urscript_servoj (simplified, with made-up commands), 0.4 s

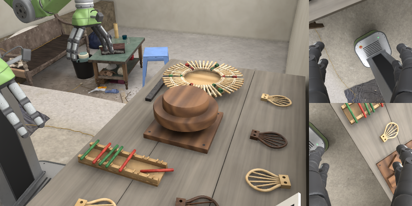R joints 26 -39 75 90 135 143 140, 418 -310 188, 31 5 -95, 77 -60 22, 126, tips 18 -74 147, 18 74 147, -18 74 147, -18 -74 147. L joints -12 -50 92 79 120 157 -171, 375 99 186, 4 -15 -99, -49 -86 11, 126, tips 18 74 147, 18 -74 147, -18 -74 147, -18 74 147. Torso joints 734. Base. Camera 865 -727 537, -26 81 -52, 96 28 -4
right: servoj([0.4504, -0.6875, 1.3128, 1.5765, 2.3520, 2.4994, 2.4374])
right: rq_move(0)
right: set_thumb([0.018, -0.074, 0.147])
right: set_index([0.018, 0.074, 0.147])
right: set_middle([-0.018, 0.074, 0.147])
right: set_ring([-0.018, -0.074, 0.147])
left: servoj([-0.2170, -0.8672, 1.5977, 1.3746, 2.1026, 2.7447, -2.9851])
left: rq_move(0)
left: set_thumb([0.018, 0.074, 0.147])
left: set_index([0.018, -0.074, 0.147])
left: set_middle([-0.018, -0.074, 0.147])
left: set_ring([-0.018, 0.074, 0.147])
set_torso([0.734])
set_base([0.000, 0.000, 0.0000])

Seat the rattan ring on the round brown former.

right: servoj([0.4537, -0.6861, 1.3125, 1.5742, 2.3534, 2.4992, 2.4353])
left: servoj([-0.2207, -0.8661, 1.5985, 1.3730, 2.1009, 2.7457, -2.9831])
set_base([0.088, 0.071, -0.1785])
